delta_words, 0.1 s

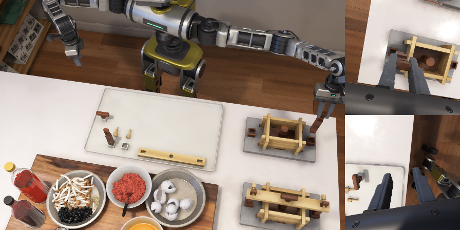R -462 1209 1008, 0 100 0, -10 0 100, 34. L 512 1170 682, -7 94 -33, -98 -1 19, 19. Base. Camera 1432, -4 86 51, 100 4 0

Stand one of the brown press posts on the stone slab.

L right 17 down 45 near 1 tipright 1 close 19 B500500500
